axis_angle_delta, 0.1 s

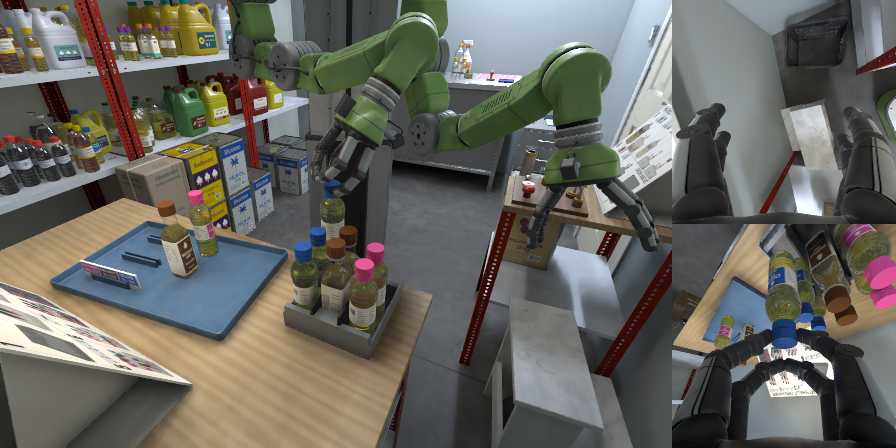R 428 57 237, 34 -48 -81, 82 58 0, 21, tips 18 -18 146, 18 19 146, -18 5 142, -18 -5 142. L 421 484 173, 33 27 -91, -45 -80 -40, 126, tips 18 74 147, 18 -74 147, -18 -74 147, -18 74 147. Base. Camera 942 193 472, -83 -19 -52, -22 98 -1

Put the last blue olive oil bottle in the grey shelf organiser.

right position: 0.2 0.0 -1.0; rotation: 0.23 -0.97 0.00 0.4; gripper: 0.6; thumb: 0.0 2.6 -1.2; index: 0.0 -3.5 -1.8; middle: 0.0 -2.0 -1.1; ring: 0.0 2.0 -1.1
left position: 0.0 0.1 0.0
base: 0.0 0.0 0.0
